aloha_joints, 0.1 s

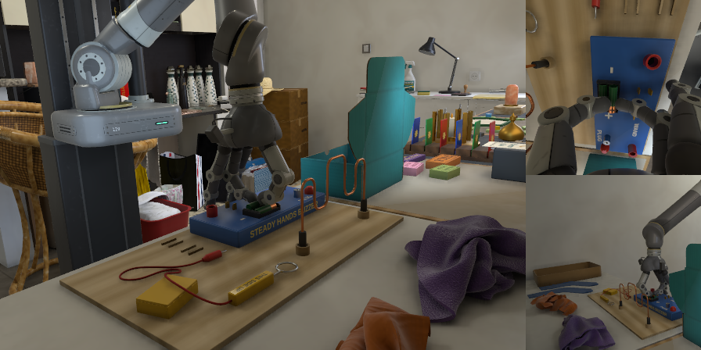R joints -42 48 -55 107 38 58 119, 612 7 855, 9 1 -100, -99 -10 -9, 6, tips 0 -17 158, 30 96 176, 0 13 160, -30 95 176. Torso joints 715. Base. Camera 1173 -512 1098, -70 67 -25, 69 72 -3
[-0.735, 0.835, -0.966, 1.863, 0.671, 1.018, 2.074, 0.04, 0.000, -0.017, 0.158, 0.030, 0.096, 0.176, 0.000, 0.013, 0.160, -0.030, 0.095, 0.176, 0.715, 0.000, 0.000, 0.000]

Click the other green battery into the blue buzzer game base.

[-0.736, 0.834, -0.966, 1.863, 0.671, 1.017, 2.074, 0.00, 0.000, -0.013, 0.156, 0.030, 0.096, 0.176, 0.000, 0.007, 0.158, -0.030, 0.095, 0.176, 0.715, 0.000, 0.000, 0.000]
